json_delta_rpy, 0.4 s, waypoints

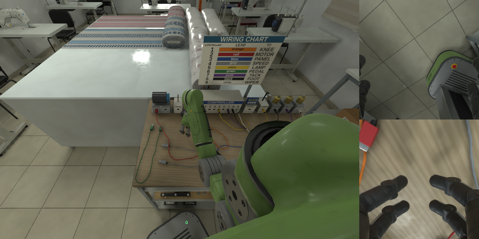R 483 -318 56, 3 2 -100, -49 87 0, 26, tips 19 -21 147, 18 21 147, -18 21 147, -18 -21 147. L 298 498 27, 0 0 -100, 38 -93 0, 126, tips 18 74 147, 18 -74 147, -18 -74 147, -18 74 147. Base. Head -30 50. Camera 99 -39 715, 56 -32 -76, -50 -87 0

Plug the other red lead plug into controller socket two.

{"right": {"position": {"x": 0.4, "y": -0.4, "z": -0.4}, "rotation": {"roll": 0.0, "pitch": 0.1, "yaw": 0.0}, "thumb": {"thumb_x": 0.0, "thumb_y": 0.1, "thumb_z": 0.0}, "index": {"index_x": 0.0, "index_y": 0.5, "index_z": 0.2}, "middle": {"middle_x": 0.0, "middle_y": -0.1, "middle_z": 0.0}, "ring": {"ring_x": 0.0, "ring_y": 0.3, "ring_z": -0.1}}, "left": {"position": {"x": 0.3, "y": -0.5, "z": 0.2}}, "base": {"forward": -47.1, "left": -85.4, "turn_left": 0.0}}
